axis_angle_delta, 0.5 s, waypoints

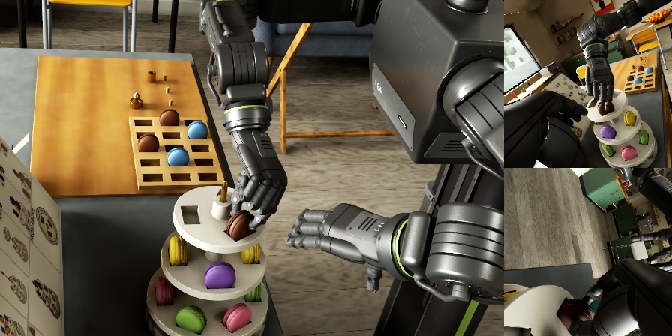R 407 223 230, 30 24 -92, -56 83 3, 11, tips 12 22 105, 13 54 106, 5 37 58, -9 35 51, -18 34 47. L 336 376 298, -3 -36 -93, -66 71 -25, 81, tips 13 10 103, 18 -89 104, 3 -90 105, -11 -90 102, -24 -88 86. Base. Camera 616 906 804, -24 -79 -57, -97 19 14

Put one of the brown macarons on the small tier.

right position: 0.0 0.0 -0.1; gripper: 1.4; thumb: 0.0 -0.2 0.0; index: 0.0 0.3 0.0; middle: 0.0 0.0 0.0; ring: 0.0 0.0 0.0; little: 0.0 0.0 0.0
left position: 0.0 0.0 0.0
base: 0.0 0.0 0.0
